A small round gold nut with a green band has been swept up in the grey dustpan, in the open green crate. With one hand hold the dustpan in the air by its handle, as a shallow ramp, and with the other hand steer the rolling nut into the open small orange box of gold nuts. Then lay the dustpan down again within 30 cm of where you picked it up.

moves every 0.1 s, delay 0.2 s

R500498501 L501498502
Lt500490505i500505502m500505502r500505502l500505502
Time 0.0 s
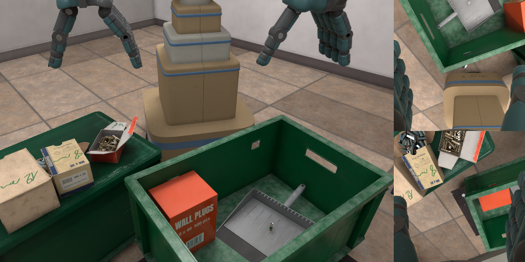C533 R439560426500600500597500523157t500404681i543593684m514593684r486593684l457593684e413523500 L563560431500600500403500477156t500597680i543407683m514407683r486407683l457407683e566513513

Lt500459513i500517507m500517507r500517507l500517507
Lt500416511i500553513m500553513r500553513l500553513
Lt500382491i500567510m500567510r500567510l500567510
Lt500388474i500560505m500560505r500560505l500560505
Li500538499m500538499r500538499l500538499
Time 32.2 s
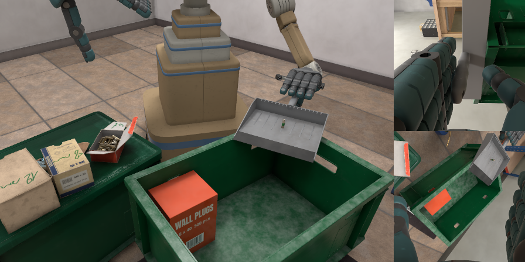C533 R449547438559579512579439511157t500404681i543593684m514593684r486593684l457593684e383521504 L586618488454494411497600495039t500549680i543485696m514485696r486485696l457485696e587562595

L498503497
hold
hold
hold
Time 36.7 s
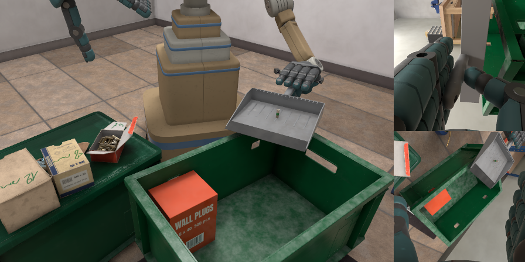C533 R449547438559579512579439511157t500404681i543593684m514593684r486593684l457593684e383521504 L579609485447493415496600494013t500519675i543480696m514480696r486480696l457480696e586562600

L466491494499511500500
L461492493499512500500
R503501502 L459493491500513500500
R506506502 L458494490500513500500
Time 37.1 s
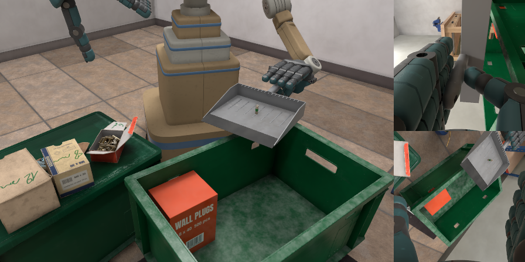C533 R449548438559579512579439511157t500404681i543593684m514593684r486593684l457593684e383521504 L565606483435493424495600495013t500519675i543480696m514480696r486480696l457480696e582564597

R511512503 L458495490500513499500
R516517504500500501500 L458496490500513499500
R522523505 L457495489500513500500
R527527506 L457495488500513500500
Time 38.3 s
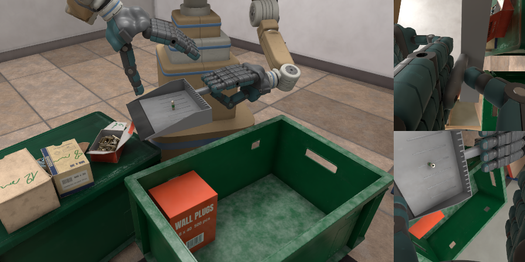C533 R480577446559580512579440511157t500404681i543593684m514593684r486593684l457593684e412549511 L513602469406499466499600500013t500519674i543480696m514480696r486480696l457480696e564565565

R516505506 L488496498500504501500
R510503504500501499500 L492497499
hold
L499498501500500501500
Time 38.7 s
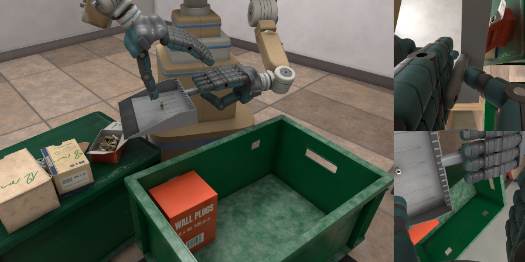C533 R487581449559580512579440510157t500404681i543593684m514593684r486593684l457593684e419554514 L507602467404499471499600500013t500519674i543480696m514480696r486480696l457480696e562564560

L501498501
hold
hold
hold
R502502502
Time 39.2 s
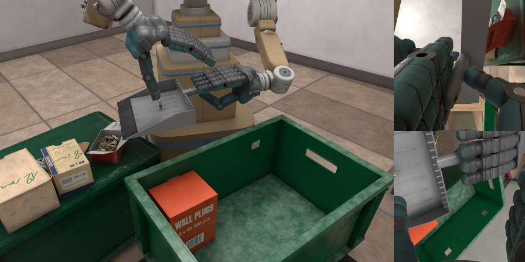C533 R487581449559580512579439510157t500404681i543593684m514593684r486593684l457593684e418554514 L507602467404500471499600500013t500519674i543480696m514480696r486480696l457480696e561564560

R504508503
R506515504
R507519506
R506518507
R505513508499500501500
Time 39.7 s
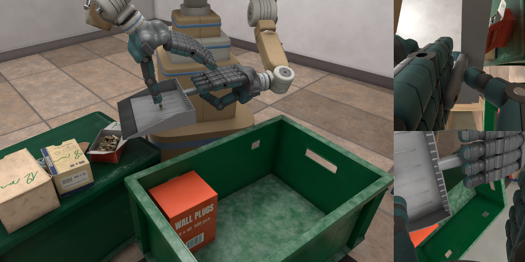C533 R489586450559580512579439510157t500404681i543593684m514593684r486593684l457593684e422556517 L507602467404500471499600500013t500519674i543480696m514480696r486480696l457480696e561564560

R501507510
R499502511
R497499511500500500500
R497498510
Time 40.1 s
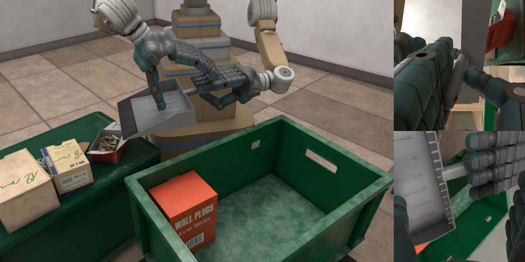C533 R490592453559580511579440511157t500404681i543593684m514593684r486593684l457593684e423559522 L507602467404500471499600500013t500519674i543480696m514480696r486480696l457480696e561564560

R498499508
R499499505
R500499503
hold
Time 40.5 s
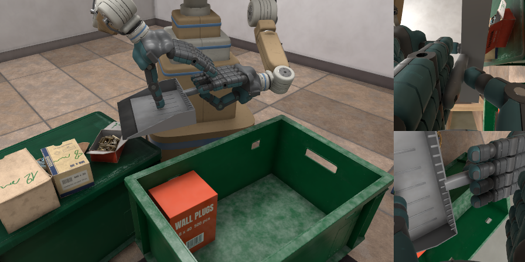C533 R489592457559580511579440511157t500404681i543593684m514593684r486593684l457593684e422559525 L507602467404500471499600500013t500519674i543480696m514480696r486480696l457480696e561564560

hold
R502496502500500499500 L500496500500500501500
R503494504501500498500 L499494500501500500500
R504492506502500496500 L498492500501500498500
R505490507502500494500 L497490499501500497500
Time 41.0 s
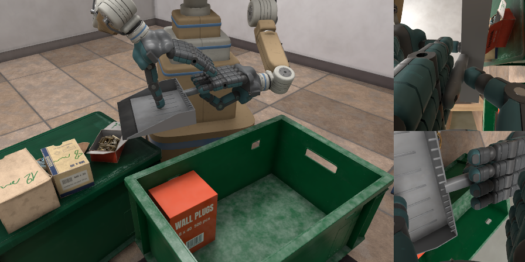C533 R489591458560579512579439510157t500404681i543593684m514593684r486593684l457593684e422559525 L507601467404500471500600501013t500519674i543480696m514480696r486480696l457480696e561564560

R504492508501500495500 L497488498501500497500
R502497508501499497500 L497489498501500497500
R499502506 L497491499501500498500
R494506504500500499500 L498492499501500499500
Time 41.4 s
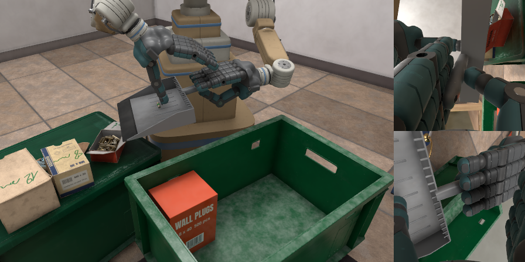C533 R491588461565575514574434509157t500404681i543593684m514593684r486593684l457593684e420559527 L505598466405507471506600504013t500519674i543480696m514480696r486480696l457480696e559565563

R489506501 L499494500500500499500
R486504499 L500495500
R485503497
R484503496
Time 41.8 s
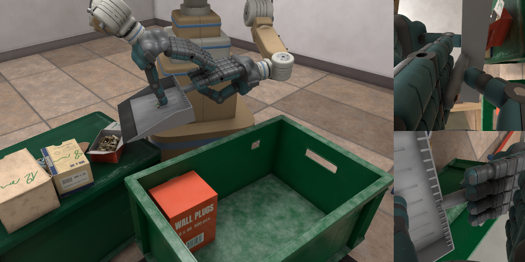C533 R488591461566574514573433509157t500404681i543593684m514593684r486593684l457593684e416559528 L505596465405511471510599505013t500519674i543480696m514480696r486480696l457480696e558565563

R483503496
R483502496
R483502496
R484502496
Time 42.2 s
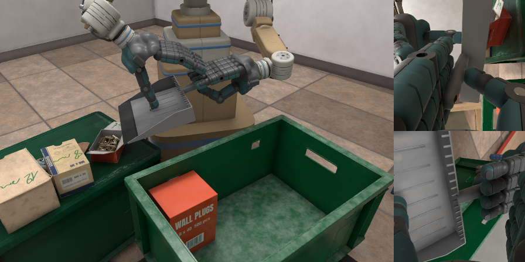C533 R480593459566574514573433509157t500404681i543593684m514593684r486593684l457593684e409556527 L505596465405511471510599505013t500520674i543480696m514480696r486480696l457480696e558565563

R485503496t500499499
R486502497
R489501498
R493500499
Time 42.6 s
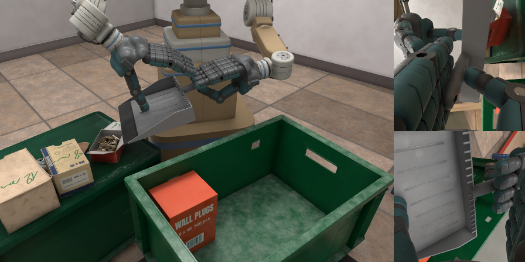C533 R473595457566574514573433509157t500404680i543593684m514593684r486593684l457593684e405554526 L505596465405512471511599505013t500520674i543480696m514480696r486480696l457480696e558565563

R497499500t500498500
hold
hold
hold
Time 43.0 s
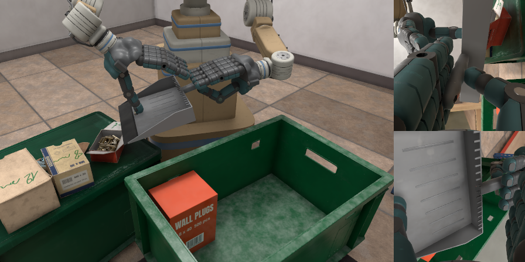C533 R471595456566574514573433509157t500403680i543593684m514593684r486593684l457593684e403553526 L505596465405512471511599505013t500520674i543480696m514480696r486480696l457480696e558565563

R502498501t500501500
R503498502
R502498504
R499499505t500501500
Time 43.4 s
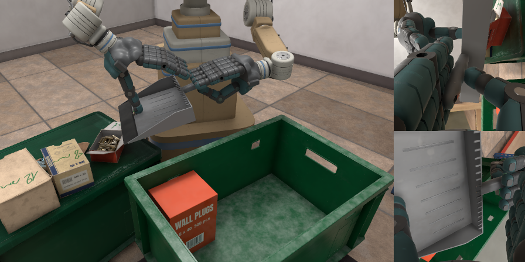C533 R471595457566574514574433509157t500403680i543593684m514593684r486593684l457593684e403553526 L505596465405511471510599505013t500520674i543480696m514480696r486480696l457480696e558565563

R496500503
R493500500
R490501499
R490500498
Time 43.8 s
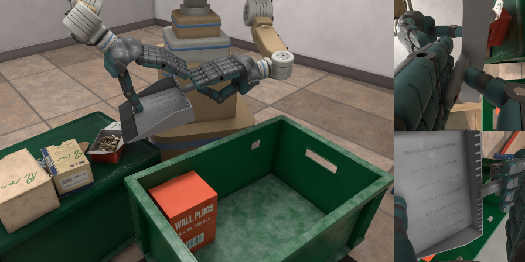C533 R469595457566574514574433509157t500404680i543593684m514593684r486593684l457593684e402553527 L505596465405512471510599505013t500520674i543480696m514480696r486480696l457480696e558565563

R490500498t500499500
R490500498
R488501498t500497499
R489500498t500497499
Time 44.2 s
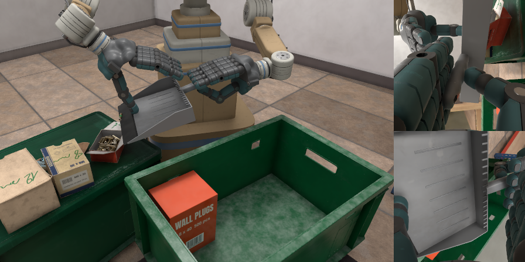C533 R465596456566574514573433509157t500406681i543593684m514593684r486593684l457593684e399551527 L504596465405512471511599505013t500520674i543480696m514480696r486480696l457480696e558565563

R490500498
R490501498
R491501498
R492501498
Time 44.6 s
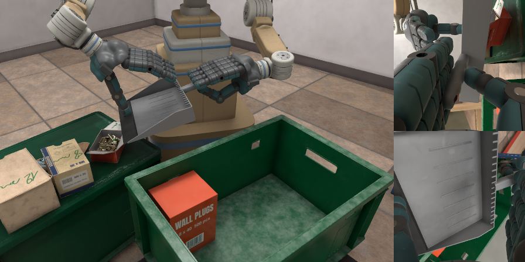C533 R460597455566574514573433509157t500403680i543593684m514593684r486593684l457593684e396549526 L505596465405511471510599505013t500520674i543480696m514480696r486480696l457480696e558565563

R494501499
R496500499
hold
Rt500501500
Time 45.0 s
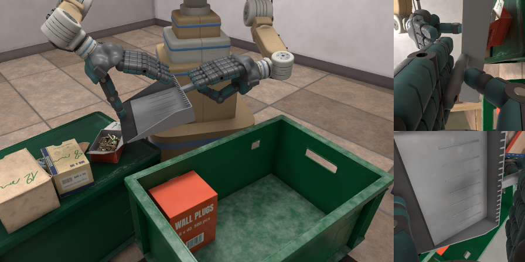C533 R457598454566574514573433509157t500403680i543593684m514593684r486593684l457593684e395548526 L505596465405511471510599505013t500520674i543480696m514480696r486480696l457480696e558565563

hold
hold
R500494501 L504498503500499502500
R498489501 L510499505499498502500
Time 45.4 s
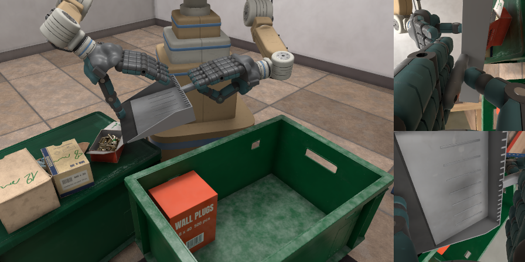C533 R457598454566574514574433509157t500404680i543593684m514593684r486593684l457593684e395548525 L505596465405511471510599505013t500520674i543480696m514480696r486480696l457480696e558565563

R495482500 L518501507498496503500
R493475498 L525502509498493504500
R491467496 L534502512498491505500
R489462494 L541503514498489505500
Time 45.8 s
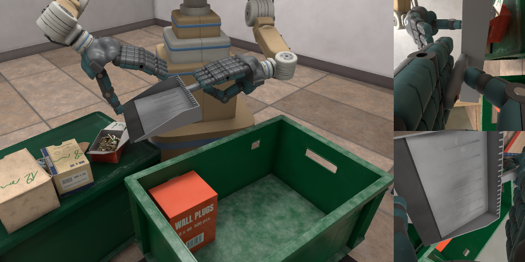C533 R455591453566574514574433509157t500404680i543593684m514593684r486593684l457593684e391545525 L512597467407508465507600504013t500520674i543480696m514480696r486480696l457480696e562566569

R486458492 L546504516497488505500
R485456490500500500500 L547504516496487505500
R484456489 L548505516497487506500
R484456489 L548505516497487506500
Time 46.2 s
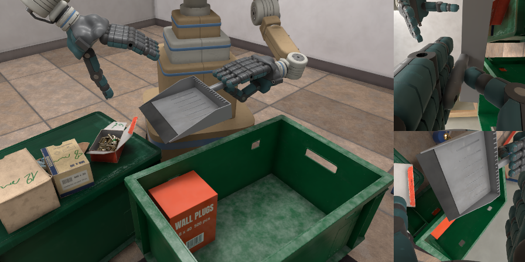C533 R449574450566574514574433509157t500404680i543593684m514593684r486593684l457593684e383534520 L531599473414502449501600501013t500520674i543480696m514480696r486480696l457480696e570567582

R485458489 L548505515497486505500
R486460489 L549505514497485504500
R488466492 L549506514498485503500
R491472494 L548506514498485503500
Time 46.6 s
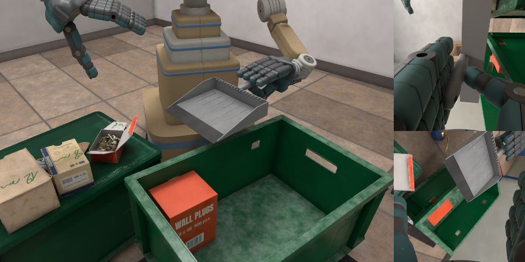C533 R443557445566574514574433509157t500404680i543593684m514593684r486593684l457593684e376522514 L552602480426496433496600498013t500520674i543480696m514480696r486480696l457480696e579565593

R494481496 L548506513498485503500
R496487497 L546507511498486502500
L540510510498487502500
L533512508498489502500
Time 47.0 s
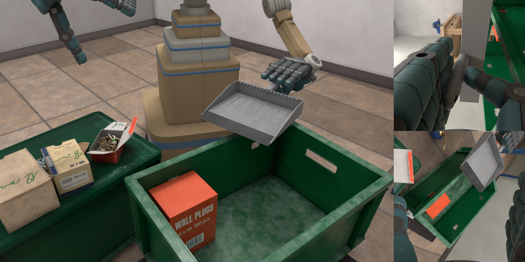C533 R440548442566574514574433509157t500404680i543593684m514593684r486593684l457593684e375516511 L573605485441493419494600496013t500520674i543480696m514480696r486480696l457480696e585562601

L524514506499492501500
L517515503499494501500
L508515501
L503515501500499500500
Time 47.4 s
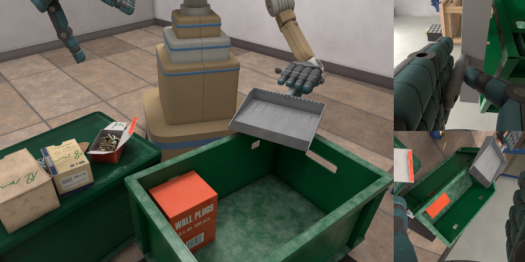C533 R440548442566574514574433509157t500404680i543593684m514593684r486593684l457593684e375516511 L585612488452492413494600494013t500520674i543480696m514480696r486480696l457480696e587562600

L500510500
L500506500
L500503500
L500501501
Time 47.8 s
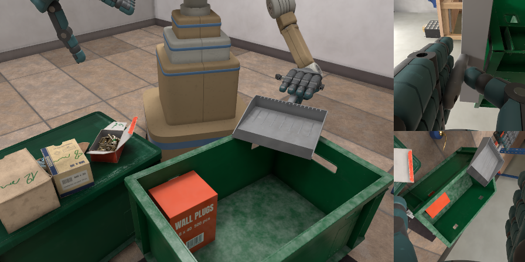C533 R440548442566574514574433509157t500404680i543593684m514593684r486593684l457593684e374516511 L585618488453493412495600495013t500520674i543480696m514480696r486480696l457480696e587562595

hold
L500499501499499500500
hold
L500498501499500500500
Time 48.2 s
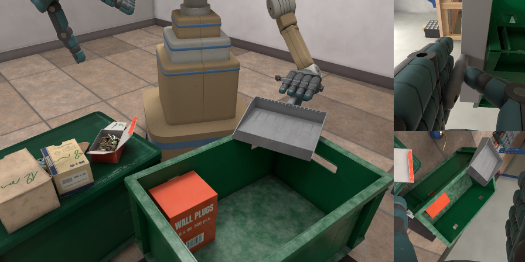C533 R440548442566574514574433509157t500404680i543593684m514593684r486593684l457593684e374516511 L585618488453493412495600495013t500520674i543480696m514480696r486480696l457480696e587562594

L500498500t500505500i500501500m500501500r500501500l500501500
Lt500512501i500501500m500501500r499500500l500501500
Li500501500m500501500l500501500
Lt500512500
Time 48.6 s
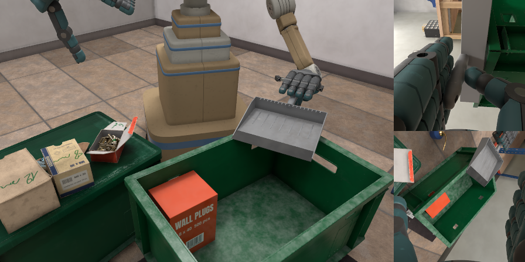C533 R440548442566574514574433509157t500404680i543593684m514593684r486593684l457593684e375516511 L585618488453493412495600495018t500524675i543480697m514480697r486480697l457480697e587562594

L500499501500500500500t500512500i500499500m500499500
Lt500511502
Lt500508503
Lt500505504
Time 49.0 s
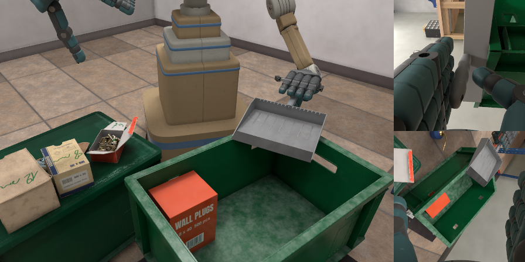C533 R440548442566574514574433509157t500404680i543593684m514593684r486593684l457593684e375516511 L585618488453493412495600495030t500536675i543481697m514481697r486481697l457481697e587562594

Lt500504503
Lt500503503
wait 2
L502498503501500499500
L504497507
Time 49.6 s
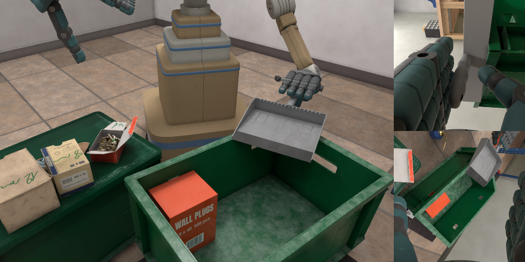C533 R440548442566574514574433509157t500404680i543593684m514593684r486593684l457593684e375516511 L585618488453493412495600495037t500543680i543480697m514480697r486480697l457480697e587562594

L507496512502500498500
L509495516504500498500
L512493522506500497500
L514492526507499496500
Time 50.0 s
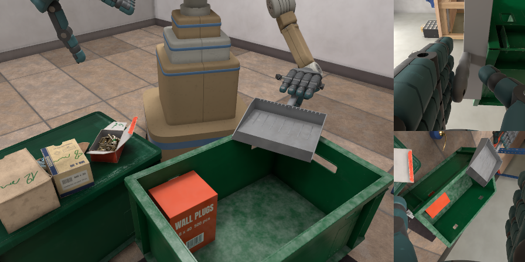C533 R440548442566574514574433509157t500404680i543593684m514593684r486593684l457593684e375516511 L587618491453497412497600498037t500543680i543480697m514480697r486480697l457480697e588561601

L515492528507499495500
L515491527508499496500
L513491523509497497500
L509491517510495498500
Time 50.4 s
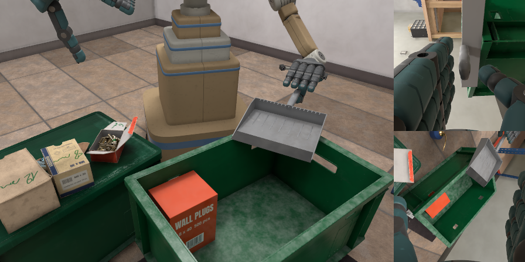C533 R440548442566574514574433509157t500404680i543593684m514593684r486593684l457593684e375516511 L593615502454509412504600509037t500543680i543480697m514480697r486480697l457480697e592554617

R500498501 L504491510510493500500
L501490505511490502500
L499490501512488503500
L498490498512488503500
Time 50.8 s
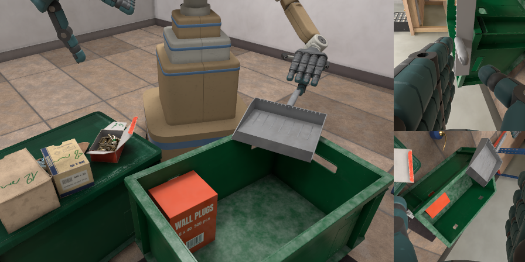C533 R440548442566574514574433509157t500404680i543593684m514593684r486593684l457593684e375516511 L596612508462524411504597525037t500543680i543480697m514480697r486480697l457480697e592548630

L497490496511488503500
L497490496511488503500
L497491496511489503500
L497491496510490503500
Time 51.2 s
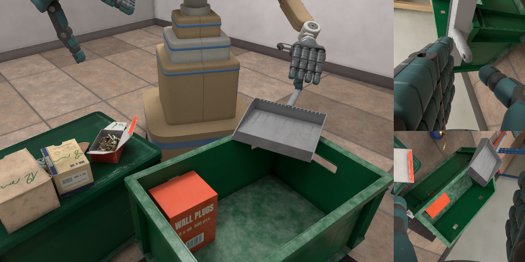C533 R440548442566574514574433509157t500404680i543593684m514593684r486593684l457593684e375516511 L596608507477539411494591542037t500543680i543480697m514480697r486480697l457480697e588545637

L498492497509490503500
L498493497510489503500
L497494495511489503500
L497494493511488502500
